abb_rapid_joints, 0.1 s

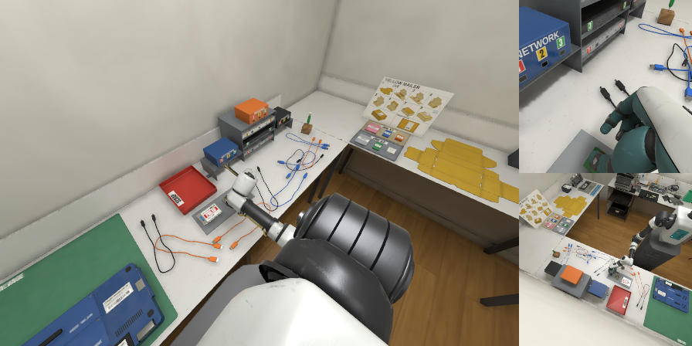R joints -1 17 96 -19 -66 99, 458 -414 85, 48 10 -87, 16 -99 -2, 13, tips 15 27 125, 15 66 125, 7 43 74, -10 40 66, -22 39 60. Torso joints 448. Base. Head -50 48. Camera 41 -65 748, 43 -51 -75, -77 -64 0
MoveAbsJ [-1.3,17.0,95.6,-18.8,-65.9,99.4], vmax, fine, tool0;
g_MoveTo 13.0;
Set_thumb [15.2,26.9,124.6];
Set_index [15.0,66.4,125.3];
Set_middle [6.6,43.4,74.3];
Set_ring [-9.8,40.2,66.0];
Set_little [-21.5,38.8,59.6];
Set_torso [447.5];
Set_base [0.0,0.0,0.0];
Set_head [-49.9,48.0];

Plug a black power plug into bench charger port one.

MoveAbsJ [2.9,16.5,87.9,-25.7,-66.4,109.0], vmax, fine, tool0;
Set_thumb [15.4,26.8,124.7];
Set_index [14.8,66.3,125.5];
Set_middle [6.5,43.3,74.3];
Set_ring [-9.8,40.2,66.1];
Set_little [-21.3,38.8,59.7];
Set_base [0.0,0.1,0.0];
Set_head [-49.7,48.1];
